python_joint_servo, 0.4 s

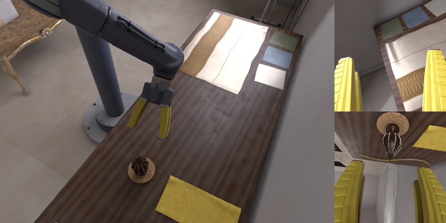R joints 101 15 -139 83 -135 98 -67, 701 -301 167, 23 -69 -68, 95 32 0, 86. L joints -35 59 53 110 -127 64 -33, 453 713 280, 82 7 -57, -6 -98 -20, 110. Camera 977 -545 778, -37 46 -81, 77 64 2
right.servo_j([1.763, 0.261, -2.422, 1.446, -2.356, 1.714, -1.167])
right.gripper.move(0.086)
left.servo_j([-0.613, 1.023, 0.916, 1.913, -2.210, 1.112, -0.577])
left.gripper.move(0.110)

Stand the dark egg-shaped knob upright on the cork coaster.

finish()
